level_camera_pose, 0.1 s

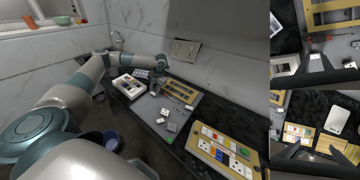R 531 299 31, 0 100 0, 84 0 -55, 128. L 145 510 480, 0 100 0, 69 0 -72, 45. Base. Camera 1388, 0 71 71, 100 0 0
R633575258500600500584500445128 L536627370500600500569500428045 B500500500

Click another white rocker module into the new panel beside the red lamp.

L536627370500600500569500428035
